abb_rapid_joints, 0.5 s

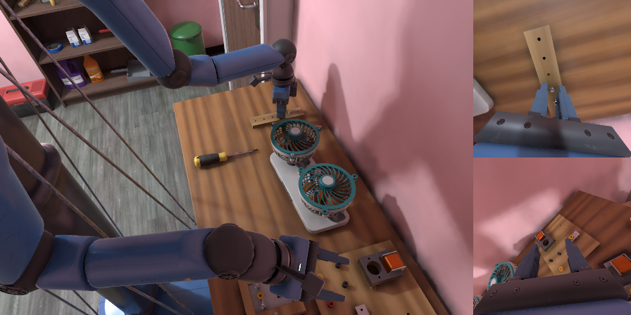R joints 7 -23 122 1 -46 -155, 469 -257 186, 79 -8 -61, -35 -86 -36, 51. L joints 18 14 72 0 -86 -36, 497 352 33, 0 0 -100, 30 95 0, 20. Torso joints 794. Base. Camera 319 -440 768, 1 64 -76, 99 -11 -8
T_ROB_R: MoveAbsJ [6.5,-22.8,121.6,1.2,-46.0,-154.9], vmax, fine, tool0;
T_ROB_R: g_MoveTo 50.8;
T_ROB_L: MoveAbsJ [18.3,14.0,72.0,0.2,-85.9,-35.8], vmax, fine, tool0;
T_ROB_L: g_MoveTo 20.1;
Set_torso [794.3];
Set_base [0.0,0.0,0.0];

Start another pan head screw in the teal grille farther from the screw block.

T_ROB_L: MoveAbsJ [18.0,14.2,71.5,-0.2,-85.8,-35.5], vmax, fine, tool0;
T_ROB_L: g_MoveTo 0.1;
Set_base [0.0,-0.1,0.0];
